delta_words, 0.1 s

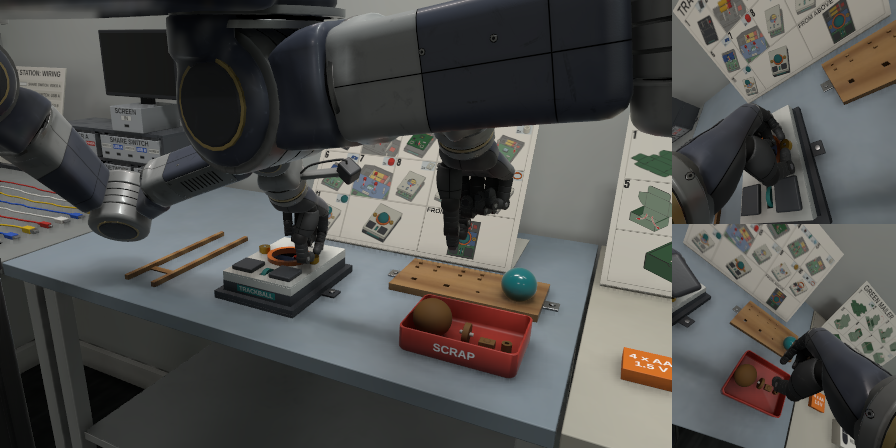R 153 228 644, 0 100 0, 48 0 88, 12, tips 15 28 124, 15 66 126, 6 44 74, -10 40 66, -21 39 59. L -36 332 810, 1 100 0, -29 0 -96, 6, tips 17 -31 106, 18 -61 108, 7 -43 74, -10 -40 66, -21 -39 59. Base. Camera 382, 0 32 95, 100 0 0

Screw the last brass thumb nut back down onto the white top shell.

R right 0 close 1t500500500i500500500m500500500r500500500l500500500 L left 1 down 3 cw 2 tipleft 1 close 3t501498498i501503498m500500498r500499497l500500498 B500500500
